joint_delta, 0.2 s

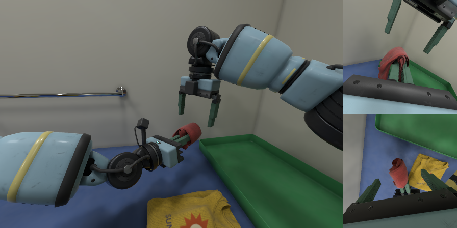R joints 156 16 -87 53 -74 109 97, 631 -142 242, 6 5 -100, -82 -56 -7, 110. L joints 153 18 -118 105 -30 -32 -28, 612 -110 178, 56 -83 2, -82 -55 15, 8. Torso joints 213. Base. Head -8 18. Camera 266 -13 374, 94 -13 -31, -14 -99 0

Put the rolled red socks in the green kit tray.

R500492496491498506498500 L504496492501499496434497 B500500500
